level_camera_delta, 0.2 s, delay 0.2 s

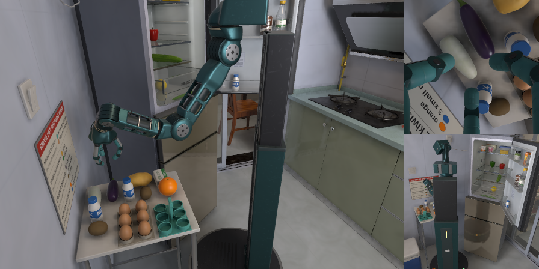R -392 507 889, -12 98 18, 70 21 -68, 45, tips 0 -30 153, 27 15 152, -27 15 153. Base. Camera 1529, -1 42 91, 100 2 0

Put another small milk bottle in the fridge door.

R493540408492493513501t500500500i499500500m500500500 B500500500
